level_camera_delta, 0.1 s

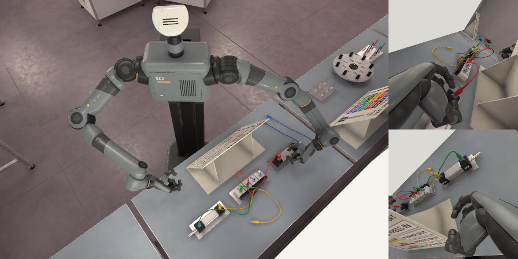R -125 1168 477, 67 27 69, 36 69 -63, 12, tips 17 27 108, 26 66 109, 6 44 75, -13 40 66. L 434 1219 616, -83 46 32, 25 -21 95, 13, tips 17 -26 108, 26 -67 109, 6 -44 75, -13 -40 66. Base. Camera 1314, -3 84 54, 100 4 0

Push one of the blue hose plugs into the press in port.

R500500500500500500501t500500500i500500500m500500500r500500500 L507484521486519494501t500500500i500500500m500500500r500500499 B500500500
